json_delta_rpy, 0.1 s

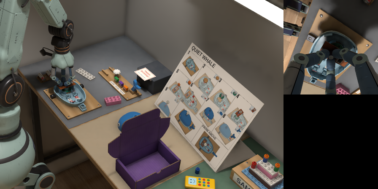R 251 114 64, -2 -2 -100, 100 2 -2, 8, tips 0 -11 146, 11 6 146, -10 6 146. Base. Camera -413 -1255 1204, 49 62 -62, 81 -58 6

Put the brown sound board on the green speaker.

{"arm": {"position": {"x": -0.1, "y": 0.2, "z": -1.1}, "grip": 0.00}}
